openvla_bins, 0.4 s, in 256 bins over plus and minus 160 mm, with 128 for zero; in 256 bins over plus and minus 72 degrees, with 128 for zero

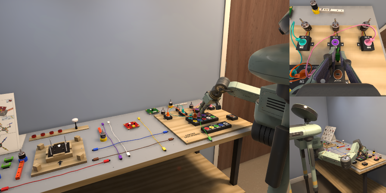R 375 80 1273, -20 58 79, 92 -15 35, 13. Base. Camera 539, -5 -95 -31

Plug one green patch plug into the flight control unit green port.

131 122 120 125 129 127 22 128 128 128
